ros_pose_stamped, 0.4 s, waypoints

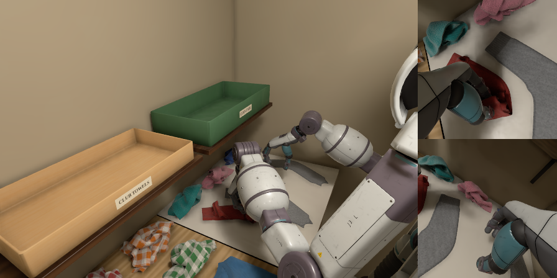R 518 -206 887, 3 1 -100, 100 9 3, 60, tips 21 18 153, 30 98 155, 5 98 154. L 497 61 826, -52 -11 -85, -83 -18 53, 11, tips 21 -43 153, 30 -74 155, 6 -74 154. Base. Camera 81 824 1518, 57 -71 -41, -79 -61 -5
right_pose: {position: {x: 0.5178, y: -0.2061, z: 0.8873}, orientation: {x: 0.675, y: 0.737, z: 0.013, w: 0.008}}
right_gripper: {position: 0.0597}
right_thumb: {thumb_x: 0.0208, thumb_y: 0.0181, thumb_z: 0.1533}
right_index: {index_x: 0.0298, index_y: 0.0981, index_z: 0.1547}
right_middle: {middle_x: 0.0053, middle_y: 0.0983, middle_z: 0.1543}
left_pose: {position: {x: 0.4966, y: 0.0606, z: 0.8258}, orientation: {x: 0.747, y: -0.603, z: -0.174, w: 0.217}}
left_gripper: {position: 0.0108}
left_thumb: {thumb_x: 0.0212, thumb_y: -0.0425, thumb_z: 0.1535}
left_index: {index_x: 0.0301, index_y: -0.0739, index_z: 0.1546}
left_middle: {middle_x: 0.0060, middle_y: -0.0735, middle_z: 0.1545}
base: {forward: 0.0000, left: 0.0000, turn_left: 0.000}

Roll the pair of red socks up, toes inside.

right_pose: {position: {x: 0.5179, y: -0.2060, z: 0.8872}, orientation: {x: 0.675, y: 0.738, z: 0.012, w: 0.008}}
right_gripper: {position: 0.0595}
right_thumb: {thumb_x: 0.0209, thumb_y: 0.0180, thumb_z: 0.1533}
right_index: {index_x: 0.0296, index_y: 0.0985, index_z: 0.1547}
right_middle: {middle_x: 0.0053, middle_y: 0.0984, middle_z: 0.1542}
left_pose: {position: {x: 0.5068, y: 0.0637, z: 0.8274}, orientation: {x: 0.772, y: -0.597, z: -0.133, w: 0.171}}
left_gripper: {position: 0.0150}
left_thumb: {thumb_x: 0.0212, thumb_y: -0.0409, thumb_z: 0.1525}
left_index: {index_x: 0.0299, index_y: -0.0751, index_z: 0.1547}
left_middle: {middle_x: 0.0059, middle_y: -0.0767, middle_z: 0.1544}
